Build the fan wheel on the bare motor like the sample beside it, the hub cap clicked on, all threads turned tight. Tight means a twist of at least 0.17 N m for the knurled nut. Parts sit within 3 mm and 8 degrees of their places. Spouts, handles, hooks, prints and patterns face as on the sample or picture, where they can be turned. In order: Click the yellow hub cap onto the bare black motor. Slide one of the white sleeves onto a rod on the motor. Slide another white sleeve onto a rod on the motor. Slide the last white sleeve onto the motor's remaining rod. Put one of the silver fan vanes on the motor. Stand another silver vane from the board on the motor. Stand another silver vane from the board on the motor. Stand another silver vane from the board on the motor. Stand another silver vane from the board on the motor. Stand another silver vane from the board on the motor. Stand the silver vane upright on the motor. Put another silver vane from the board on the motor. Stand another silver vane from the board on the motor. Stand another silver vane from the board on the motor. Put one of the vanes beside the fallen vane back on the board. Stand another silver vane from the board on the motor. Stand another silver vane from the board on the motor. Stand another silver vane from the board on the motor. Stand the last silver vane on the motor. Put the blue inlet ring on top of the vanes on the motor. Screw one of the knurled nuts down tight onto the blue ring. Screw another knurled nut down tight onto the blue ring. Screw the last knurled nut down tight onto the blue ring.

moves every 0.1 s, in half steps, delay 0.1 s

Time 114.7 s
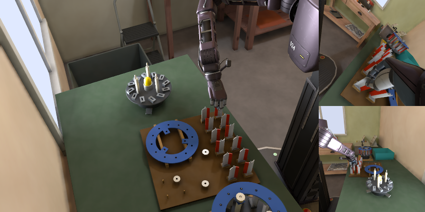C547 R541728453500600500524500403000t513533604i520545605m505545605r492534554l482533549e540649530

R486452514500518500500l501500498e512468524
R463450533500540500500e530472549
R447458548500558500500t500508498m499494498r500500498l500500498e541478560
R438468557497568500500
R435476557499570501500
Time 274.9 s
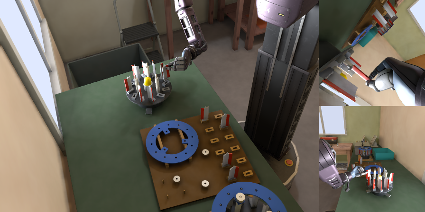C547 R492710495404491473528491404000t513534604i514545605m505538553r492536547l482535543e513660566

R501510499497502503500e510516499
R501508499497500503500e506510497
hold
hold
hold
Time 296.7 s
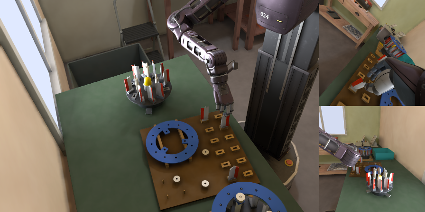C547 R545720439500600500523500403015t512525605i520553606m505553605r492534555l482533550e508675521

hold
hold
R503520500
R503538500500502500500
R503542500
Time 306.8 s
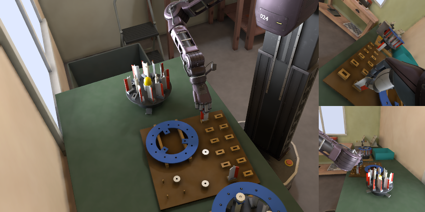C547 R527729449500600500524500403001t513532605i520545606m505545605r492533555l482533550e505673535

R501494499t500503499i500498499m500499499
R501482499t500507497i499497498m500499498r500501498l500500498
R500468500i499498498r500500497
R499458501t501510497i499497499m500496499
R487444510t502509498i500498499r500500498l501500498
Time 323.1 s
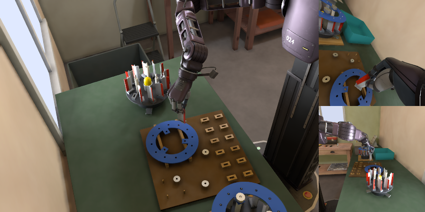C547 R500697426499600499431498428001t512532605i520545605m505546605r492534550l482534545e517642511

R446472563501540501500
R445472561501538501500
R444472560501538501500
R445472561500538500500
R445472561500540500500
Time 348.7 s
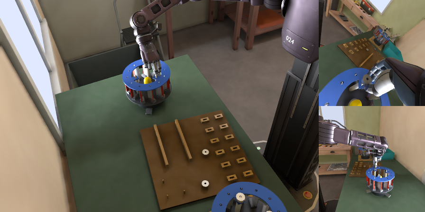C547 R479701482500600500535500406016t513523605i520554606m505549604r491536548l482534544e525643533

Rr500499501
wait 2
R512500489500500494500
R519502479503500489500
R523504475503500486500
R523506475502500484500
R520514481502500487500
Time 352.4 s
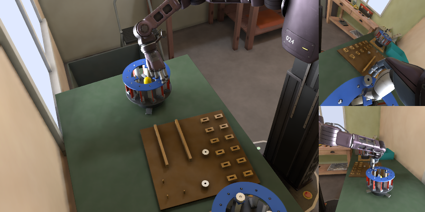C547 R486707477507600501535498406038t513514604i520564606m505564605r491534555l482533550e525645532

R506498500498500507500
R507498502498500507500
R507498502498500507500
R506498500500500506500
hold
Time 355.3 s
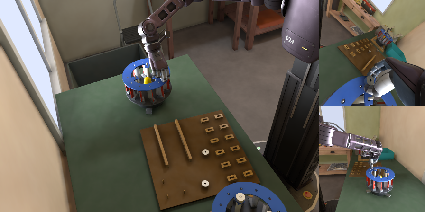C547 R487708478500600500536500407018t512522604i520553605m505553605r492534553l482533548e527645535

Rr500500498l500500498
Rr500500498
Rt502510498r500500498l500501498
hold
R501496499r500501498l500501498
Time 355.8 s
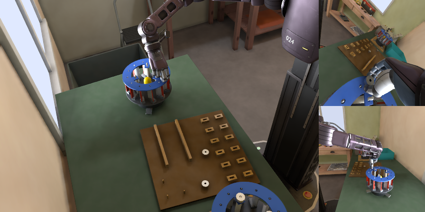C547 R487708478500600500536500407018t513522604i520553606m505553604r492534549l482534544e527645535

R500480500
R493460504
R476448515
R460454525i499494498m500497499r500501499
R466486519
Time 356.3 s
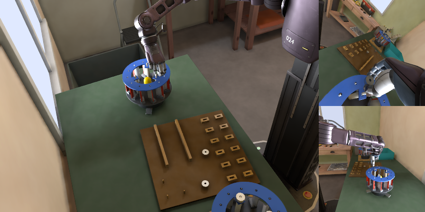C547 R482699481500600500536500407018t513522604i520553606m506553604r492535548l482535543e526643535

R481516510
R497520503
R503508500501502501500
R504500499
hold
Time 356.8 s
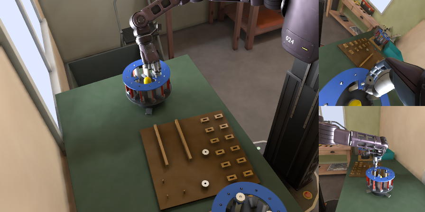C547 R479701482500600500535500406018t513522604i520553606m506553605r492535547l482535543e525644533

hold
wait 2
R503502500
R504504502
R504506502e500498500
R503504500e499496499
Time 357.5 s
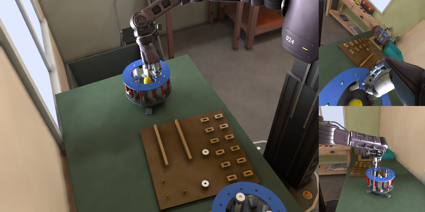C547 R480703482500600500535500406018t513522604i520553606m506553605r492535547l482535543e526644533

R502504496
R502504496
R502504496
R502504496
R503504497
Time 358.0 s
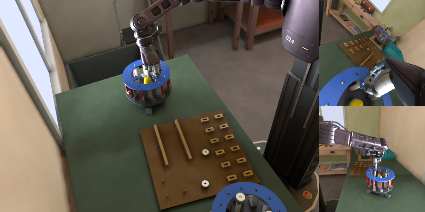C547 R479704482500600500535500406018t513522604i520553605m506553605r492535547l482535543e525644532

R501506499
hold
hold
Ri498493498m499497500r500501499
hold
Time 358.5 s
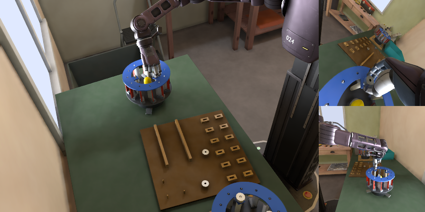C547 R479705482500600500535500406018t513522604i520553605m505553605r492536547l482535543e525645532

hold
R501504499
R501508499
R503510497
R503508497
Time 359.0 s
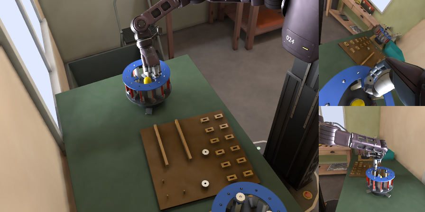C547 R479706482500600500535500406018t513522604i520553606m505552605r492536547l482535543e525645532

hold
R501500499500504500500t500511498
R501500499500528500500t500512497i499492497m500497499
R501502499500556500500t501514496i499491497m500497498
R500500500500582500500
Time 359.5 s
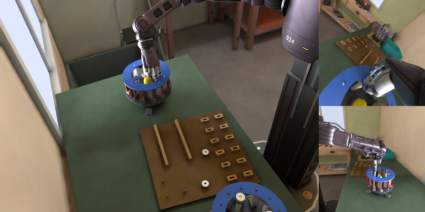C547 R479707482500600500516500401017t513522605i520552605m505551605r492536547l482535543e528645536

R500500500501596501500
R500500500503594500500
R500500500503586497500
R500500500504580496500e510484513
R499500499506580494500
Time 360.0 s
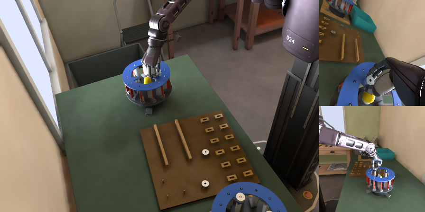C547 R479707482502600503442504419017t512523604i520552605m505552605r492536547l482535543e534640546

R499500499507584493500
R500500500506588492500t503511497i498492497m500497499
R500500500504602490500t503512497i498491497m500496499
R500500503504614490500t503513497e470508463
R501500501502620493500
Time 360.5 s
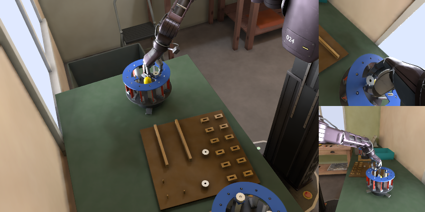C547 R479707482513599501401513491017t512522604i520552605m505552605r492536547l482535543e530641541

R504500502500618497500e462500445
R506500500500608500500e459472440
R507500499501594499500
R506500500500590497500
R506500500500602497500
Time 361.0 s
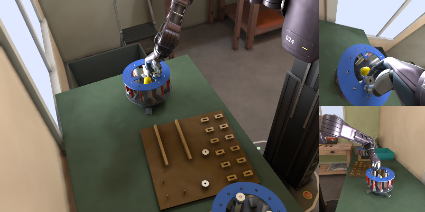C547 R479707483509599490433514573017t512522605i520552605m505552605r492536547l482535543e521634525

R507498499500612500500e468434403
R507498499500618500500e476452409
R506498497499616499500e485474423
R506498497499598499500e490488440
R504498496500576500500e495496460
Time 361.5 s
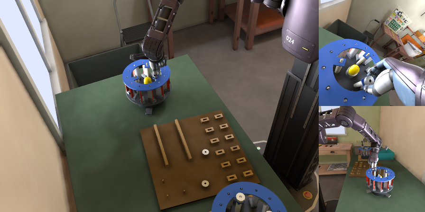C547 R480707483497599487524514596017t512522605i520552605m505552605r492536547l482535543e516623505

R504498496500540500500
R503498497499514501500t503510497i499494498m501499500
hold
Rm500499500
hold
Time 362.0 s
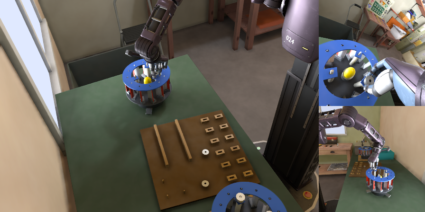C547 R480707483494599488541514590018t513522604i520552605m505552605r492536547l482535543e515623502

Rt501504499i500497499m500499500
Rt500499500i500499500m501500500
R503496497t500497500i500502500m500502500
Rt500496500i499504500m500504500
R501496499500484500500t500491500i500511500m500512500r500499502l500500501e501490499
R500492503500456500500t500494500i500511500r500499503l501498502
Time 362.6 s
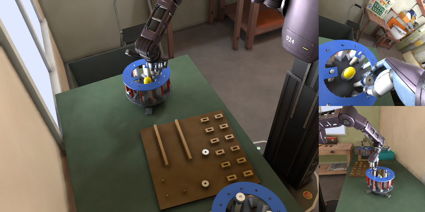C547 R480706482494599487540514591025t513518605i520556605m505556605r492536547l482535543e516622502

R501490504500426500500t500497500i500507500m500507500r500498506l500499504
R500492503500404500500i500502500r500500504l500499503
R499492501500392500500i500499500r500500502
R499494499500386500500r500500502l500500501e516498565
R500494497500386500500l500500501e521524588
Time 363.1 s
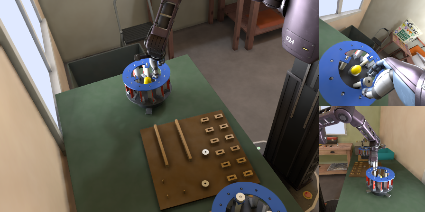C547 R479705483505599487466514593039t512514605i520565605m506565605r492535552l482533547e518618512

R500494497500388500500l500500501e528550601
R499494496500386500500r500499502l501500503e537560605
R499496496499386501500e543560597
R500496497500388503500l500500501
R502498496500386503500
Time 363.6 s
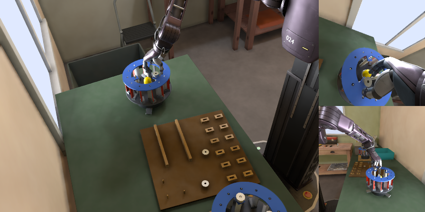C547 R479704482514599497403515519039t512514605i520564605m506565605r492534555l482533550e527630536

R503500494500390500500e529520542
R502500496500394500500
R503500497500400500500
R502500496500404500500
R503500494500404500500
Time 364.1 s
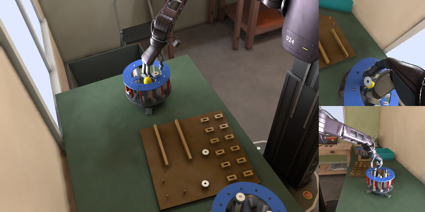C547 R479704482510599510427514433039t512514605i520564605m506565605r492533555l482533550e531633542

R504502496500398500500
R506504497500394500500
R506506497500388500500
R506506497500386500500
R507506499499384499500
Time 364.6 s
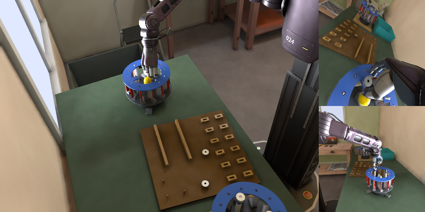C547 R479705482498599515511515402039t512514605i520564605m506565605r492533555l482533550e525637533

R507506499500384500500e466510430
R506504500500398500500e466500430
R503504500500420500500e474480436
R501500501500450500500
hold
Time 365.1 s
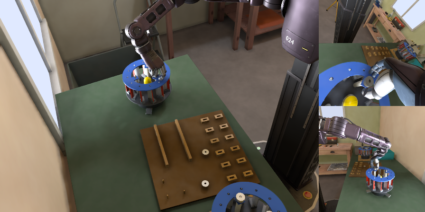C547 R480706482489599507582513444039t512514605i520564605m506565605r492533555l482533550e518636517

R504500502501496501500
hold
hold
Rt500505500i500495500m500495500
hold
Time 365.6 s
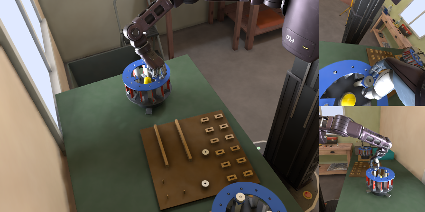C547 R480706482488599507584514448038t512514605i520564605m506565605r492533555l482533550e518636517

Rt500505500i500495500m500495500
Rt500504500i500495500m500495500
Rt500504500i500495500m500495500
Rt500504500i500495500m500495500
Rt500505500i500495500m500495500
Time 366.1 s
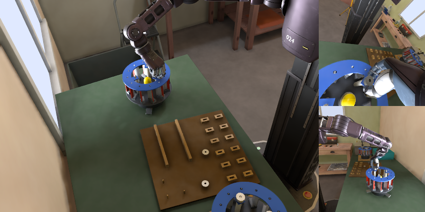C547 R480706482488599507584514448023t513521605i520556605m505556605r492533555l482533550e518636517

Rt500500499i500499500m500495500
Rt500503499i500498499m500499499
Rt501509498i499496499m500497498r500500499
Rt501515496i499493498m499495497r500500497l501500498
hold
Ri499493498m500494498r500500497
Rt502513497l500500498
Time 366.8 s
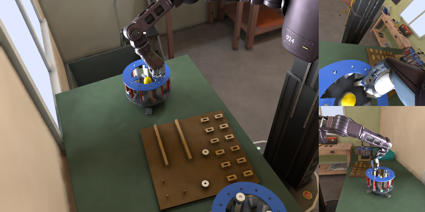C547 R480706482488599507584514448018t512523604i520554605m505553605r492533553l482533548e518636517

R504498499500510500500t502511497i499494498m500495498r500500498e501492504
R503498497500536500500r500500498l500500498
R501498499500568500500r500500498l501501498
R501500499500596500500i499495499m500496499r500500498
R500498500501612501500l500500498
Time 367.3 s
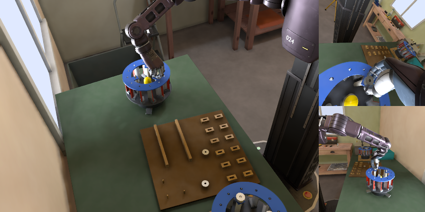C547 R479706482491599511562514423018t512522604i520553605m505553605r492533550l483534545e521635525

R500498500501616501500t502513497i499494498m500495498r499501499l500500498
R500500500499616501500t502514497i499493498m499493498
R500500500499606501500t503515496i498492498m499493497r500501499l500501499
R500498500499598501500r500501499
R501500499500592500500r500501499e519500529
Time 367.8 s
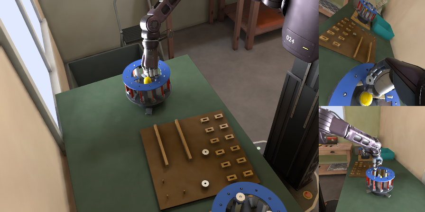C547 R479706482504599514470515406018t512523604i520554605m505553605r492534548l482534543e528631538

R501500499500588500500i499491497l500501500e518516524
R503500500500586500500
R501498501500592500500
R501498501500600500500
R501500501500608500500
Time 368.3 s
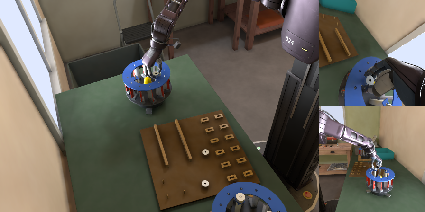C547 R479706482513599506411514457018t512523604i520553605m505553605r492535547l482535543e530633541

R501500501500614500500
R503498500503620500500
R503500500503622500500
R506500500501622499500
R506500500501620499500
